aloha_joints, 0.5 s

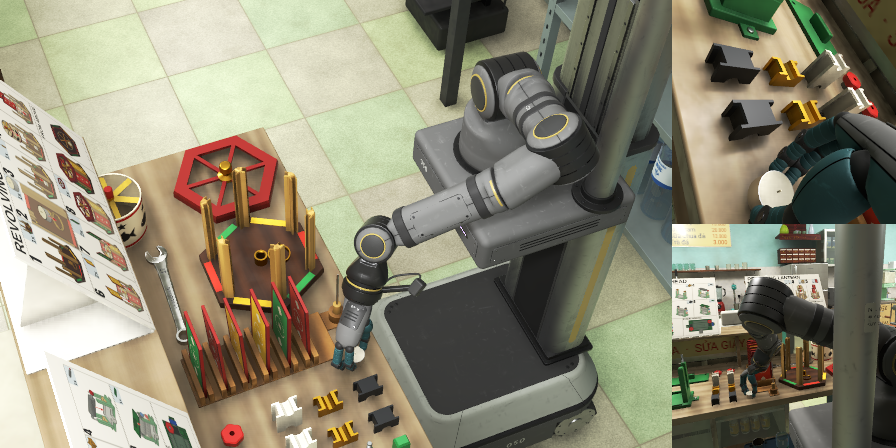R joints -86 63 -66 114 111 47 -75, 437 263 18, -10 1 -100, 81 58 -7, 27, tips 13 18 104, 18 57 105, 3 58 105. Torso joints 537. Base. Camera 826 1087 1507, -24 -57 -78, -93 37 1
[-1.499, 1.104, -1.146, 1.987, 1.945, 0.820, -1.315, 0.33, 0.013, 0.018, 0.104, 0.018, 0.057, 0.105, 0.003, 0.058, 0.105, 0.537, 0.000, 0.000, 0.000]

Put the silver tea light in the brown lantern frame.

[-1.506, 1.003, -1.286, 1.980, 1.756, 0.966, -1.332, 0.15, 0.013, 0.023, 0.103, 0.018, 0.054, 0.105, 0.003, 0.056, 0.105, 0.537, 0.000, 0.000, 0.000]
